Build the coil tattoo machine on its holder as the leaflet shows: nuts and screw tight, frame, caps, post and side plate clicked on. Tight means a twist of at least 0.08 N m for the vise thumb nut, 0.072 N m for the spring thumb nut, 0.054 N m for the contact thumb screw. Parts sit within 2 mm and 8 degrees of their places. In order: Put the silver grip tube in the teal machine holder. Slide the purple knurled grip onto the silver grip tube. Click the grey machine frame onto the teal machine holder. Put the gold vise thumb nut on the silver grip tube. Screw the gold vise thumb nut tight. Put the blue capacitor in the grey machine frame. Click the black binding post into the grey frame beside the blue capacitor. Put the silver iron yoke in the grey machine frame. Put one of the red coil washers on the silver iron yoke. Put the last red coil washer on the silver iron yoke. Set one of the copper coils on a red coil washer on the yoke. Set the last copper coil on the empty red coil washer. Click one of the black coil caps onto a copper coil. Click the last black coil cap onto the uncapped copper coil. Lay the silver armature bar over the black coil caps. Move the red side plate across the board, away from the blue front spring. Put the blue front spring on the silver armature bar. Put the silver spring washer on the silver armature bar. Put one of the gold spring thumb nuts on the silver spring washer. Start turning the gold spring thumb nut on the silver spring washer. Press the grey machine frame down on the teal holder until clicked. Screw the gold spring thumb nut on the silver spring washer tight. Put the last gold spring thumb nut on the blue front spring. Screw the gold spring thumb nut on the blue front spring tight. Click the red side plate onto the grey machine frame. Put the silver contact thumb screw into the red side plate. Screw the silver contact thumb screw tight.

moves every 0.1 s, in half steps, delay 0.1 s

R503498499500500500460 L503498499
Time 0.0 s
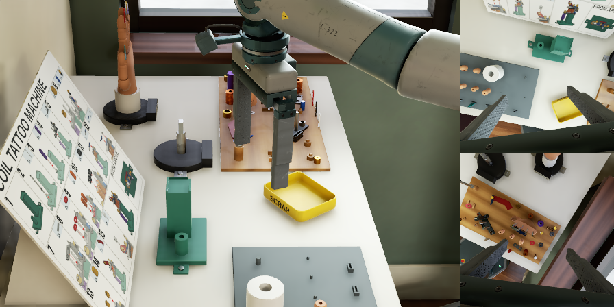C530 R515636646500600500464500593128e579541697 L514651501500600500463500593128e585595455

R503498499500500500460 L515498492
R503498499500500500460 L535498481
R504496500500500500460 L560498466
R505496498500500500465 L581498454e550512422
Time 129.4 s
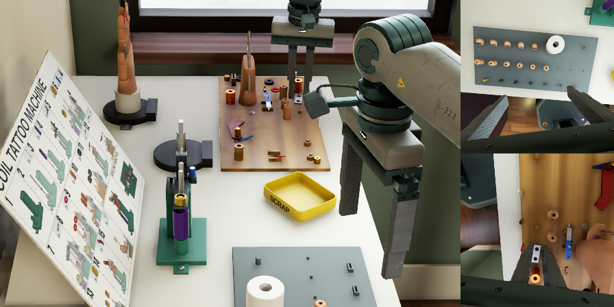C530 R542686632500600500401500514020e596581686 L547650451500600500475500597128e598597385

hold
hold
R501498498
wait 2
R503500499
R503504499
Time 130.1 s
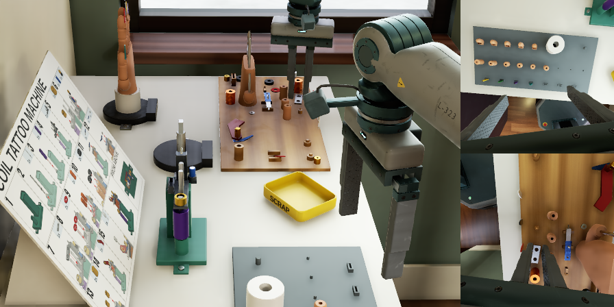C530 R542686631500600500401500514020e596581686 L547650451500600500475500597128e598597385

R503508499
R503510499
R503512499
R503510499
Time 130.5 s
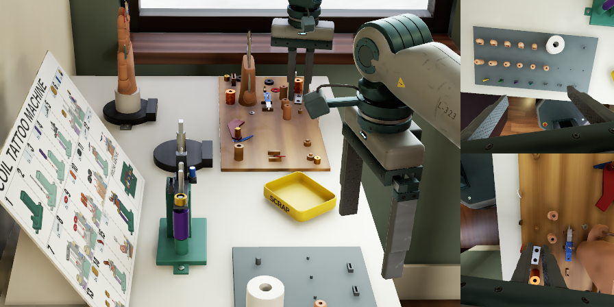C530 R542688631500600500401500514020e595582686 L547650451500600500475500597128e598597385

R503508499
R503504499
R503502499
R503502499
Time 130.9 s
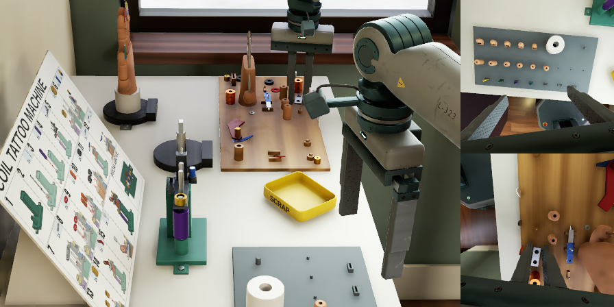C530 R542690631500600500401500514020e595582685 L547650451500600500475500597128e598597385

hold
R501502498
hold
R503498499
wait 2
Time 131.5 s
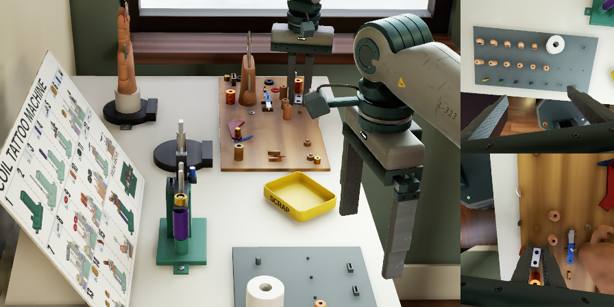C530 R542690631500600500401500514020e594583685 L547650451500600500475500597128e598597385

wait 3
R501498498
R501496498500500500497
hold
R501496498500500500497
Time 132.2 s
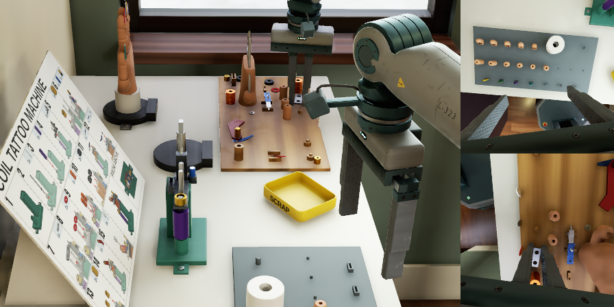C530 R542690631500600500401500514017e594583685 L547650451500600500475500597128e598597385

R503498499
hold
R503498499
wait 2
R503498499500500500496
R503494499
R502480496
R499462493
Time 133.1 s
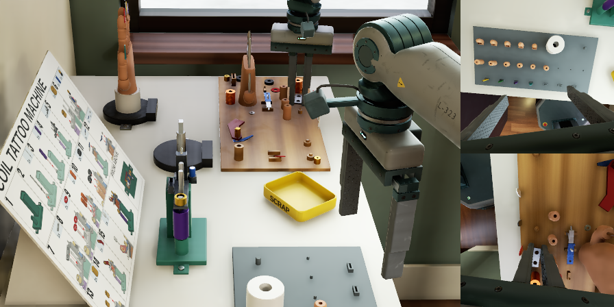C530 R542690631500600500401500514016e595583685 L547650451500600500475500597128e598597385

R496452485
R494452475
R490458464
R485466451500498500500
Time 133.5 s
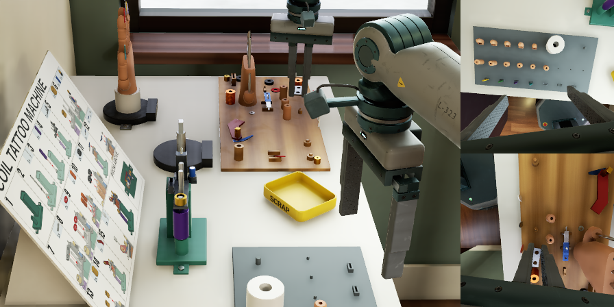C530 R541683629500600500401500514016e595581685 L547650451500600500475500597128e598597385

R478472430
R470474409500496500500
R463472390500496500500
R459470379502496501500
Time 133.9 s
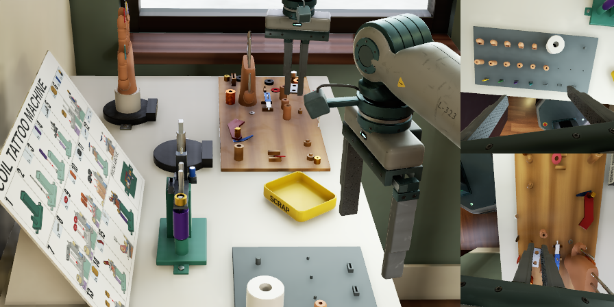C530 R537678618500600500401500513016e588586682 L547650451500600500475500597128e598597385

R459470375500496500500
R459470375500496500500e395552418
R459470375499496502500e398542412
R459470375499494502500
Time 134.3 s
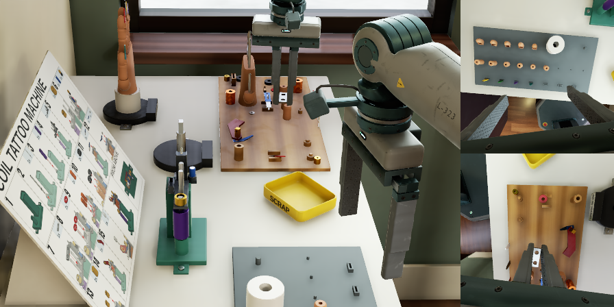C530 R529673596500600500401500510016e571597670 L547651451500600500475500597128e598597385

R459470375
R459470375500496500500
R459470375500496500500
R458470377501496503500
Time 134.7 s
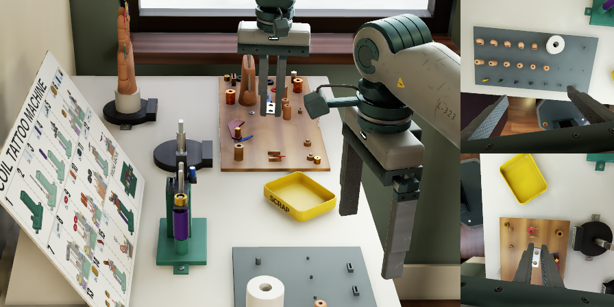C530 R522668574500600500400500508016e554603653 L547650451500600500475500597128e598597385

R458470377501496503500
R458470377499496502500
R459470375499494502500
R459470375
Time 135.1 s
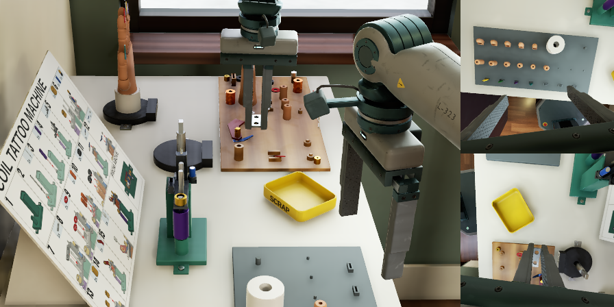C530 R514663552500600500400500505016e540605632 L547651451500600500475500597128e598597384

R459470375499496502500
R458470377499496502500
R458470377499496502500
R458470377499496502500e471472369
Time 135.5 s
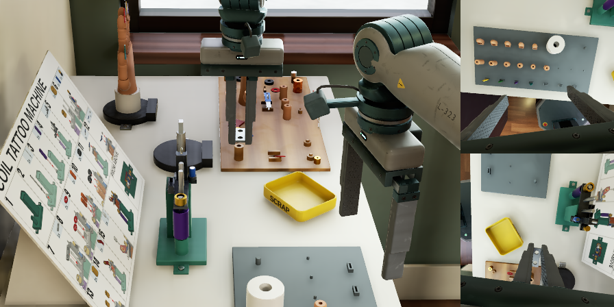C530 R506658530500600500400500502016e531604610 L547651451500600500475500597128e598597384

R458470377499494502500e477466370
R455472384
R440480408498496504500
R422490439
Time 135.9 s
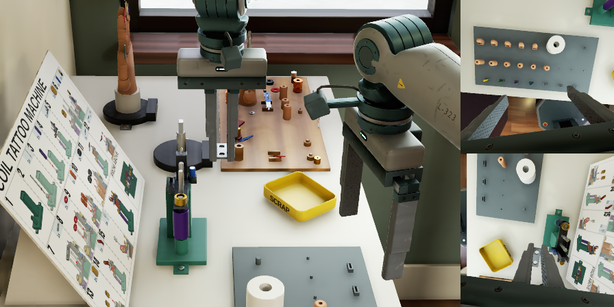C530 R498653508501600501400501499016e526598587 L547651451500600500475500597128e598597384

R422500479
R436504505
R462506515
R483502512
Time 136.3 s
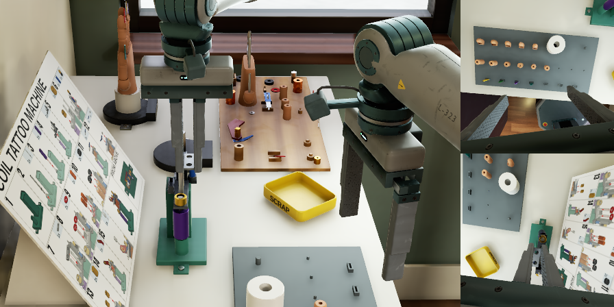C530 R486653500500600500400500498016e526595575 L547651451500600500475500597128e598597384

hold
hold
hold
hold
hold
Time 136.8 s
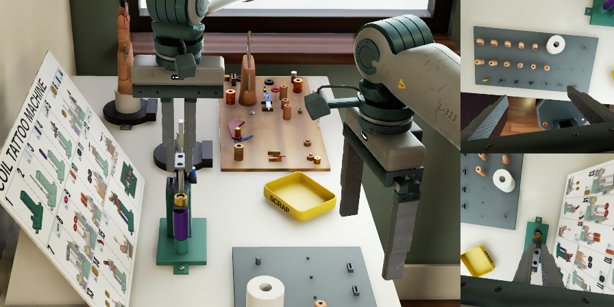C530 R483653501499600500400499498016e526595575 L547651451500600500475500597128e598597384

R501498507
R501498507501500498500
hold
hold
hold
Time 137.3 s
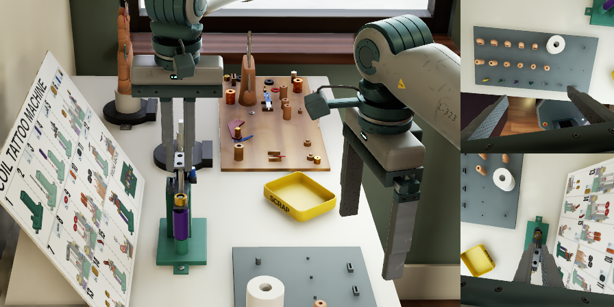C530 R483653502500600500400500498016e526595575 L547651451500600500475500597128e598597384

R504500502
R504502502
R504506500
R504510502
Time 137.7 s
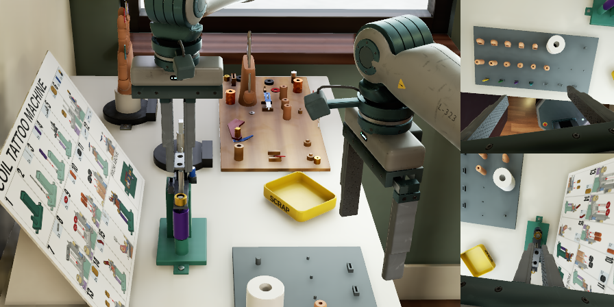C530 R483654502500600500400500498016e526595575 L547651451500600500475500597128e598597384

R504510502
R504508502
R502506501
R502506501
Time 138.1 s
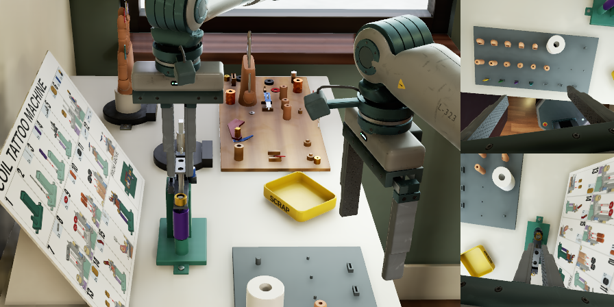C530 R484656501500600500400500498016e526596575 L547651451500600500475500597128e598597384

R502506501
R502508501
R502508501
R504510502
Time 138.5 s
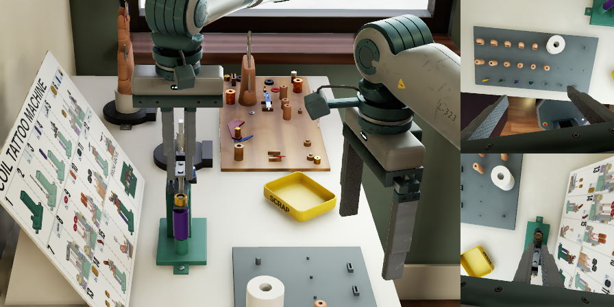C530 R483657501500600500400500498016e526597575 L547651451500600500475500597128e598597384

R504510502
R502512501
R501512503
R502512501
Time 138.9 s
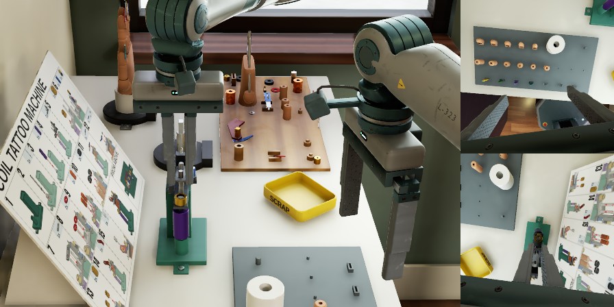C530 R483659501500600500400500498016e527598575 L547651451500600500475500597128e598597384

R504512502
R504512502
R501494503
hold
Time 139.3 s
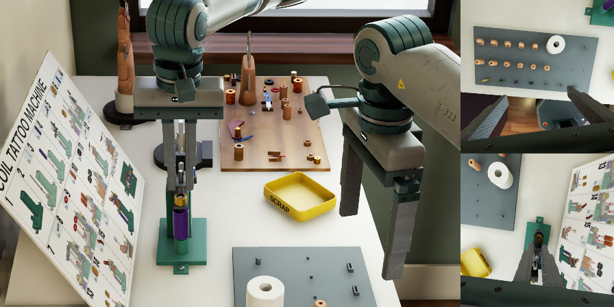C530 R484662501500600500400500498016e527599575 L547651451500600500475500597128e598597384

hold
hold
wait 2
R502500501
R502504501
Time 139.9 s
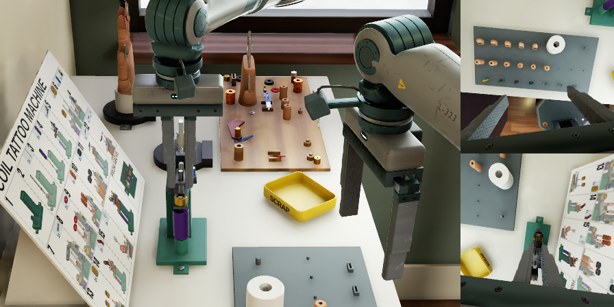C530 R483660501500600500400500498016e527599575 L547651451500600500475500597128e598597384

R502508501
R502510501
R504510502
R504510502
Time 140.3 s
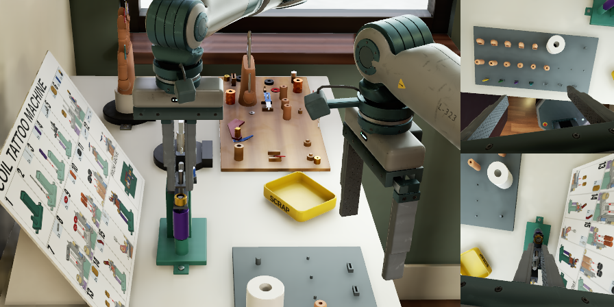C530 R483662501500600501400500498016e527599574 L547651451500600500475500597128e598597384

R502510501
R501510503
R501510503
R502508501
